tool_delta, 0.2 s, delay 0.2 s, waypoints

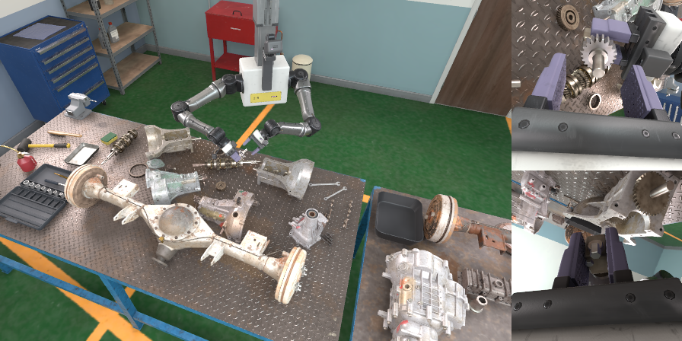R -91 1265 1374, 66 66 -35, -2 48 88, 22. L -26 1215 1403, -74 58 -34, -67 -66 33, 62. Base. Camera 1473, 1 70 71, 100 -1 0

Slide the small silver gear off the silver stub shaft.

R500499499500500500479 L499501535500500500500 B500500500
